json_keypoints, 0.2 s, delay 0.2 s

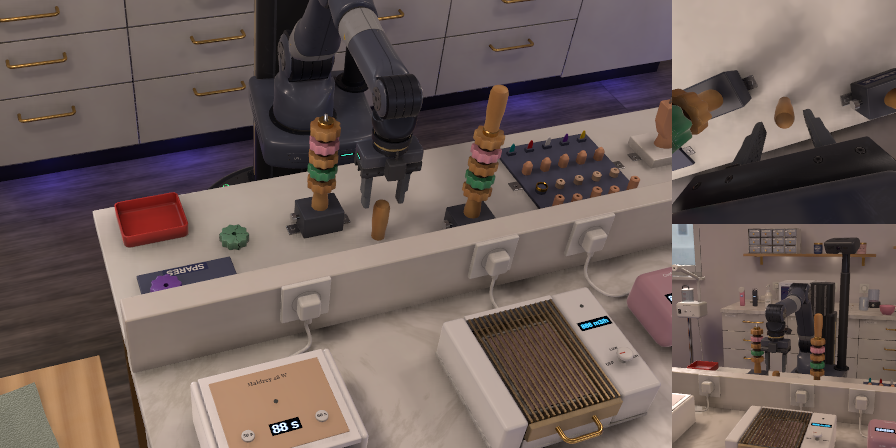R 611 35 97, 0 0 -100, -7 100 0, 56. Camera 1756 -375 1138, -71 20 -68, 21 97 7
{"arm": {"points": [611.8, 35.9, 217.2, 614.0, -2.4, 97.3, 608.7, 73.1, 97.0]}}

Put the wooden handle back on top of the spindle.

{"arm": {"points": [611.2, 35.9, 170.8, 613.4, -2.4, 51.0, 608.1, 73.2, 50.7]}}
